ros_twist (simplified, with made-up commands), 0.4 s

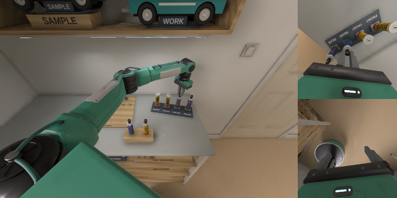R 413 -429 145, 0 0 -100, 0 -100 0, 110. L 770 165 165, 0 0 -100, 34 94 0, 15. Base. Head 31 41. Camera 127 41 660, 64 38 -66, 51 -86 0

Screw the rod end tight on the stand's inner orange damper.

right_twist: {linear: {x: 0.000, y: 0.000, z: 0.000}, angular: {x: 0.00, y: 0.00, z: 0.00}}
right_gripper: {position: 0.110}
left_twist: {linear: {x: 0.002, y: 0.001, z: 0.000}, angular: {x: -0.01, y: 0.01, z: -2.25}}
left_gripper: {position: 0.000}
cmd_vel: {linear: {x: 0.000, y: 0.000}, angular: {z: 0.000}}
head: {pan: 0.00, tilt: 0.00}
